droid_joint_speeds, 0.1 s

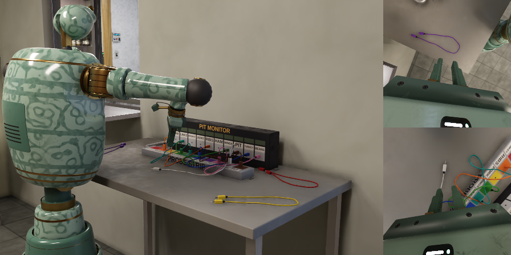R joints 88 61 -92 123 111 -81 -58, 399 -196 946, 1 29 -96, 61 76 24, 23. L joints 81 88 -59 120 145 -111 -7, 369 368 1084, 7 -29 -96, -97 -24 0, 23. Torso joints 329. Base. Camera -766 -1448 1311, 71 69 -18, 70 -72 0

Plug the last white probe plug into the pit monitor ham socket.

[-0.19, -0.35, -0.09, -0.45, 0.50, 0.03, 0.02, 0.79, 0.00, -0.01, 0.00, 0.00, 0.00, 0.00, 0.01, 0.79, 0.000, 0.000, 0.000, 0.00]
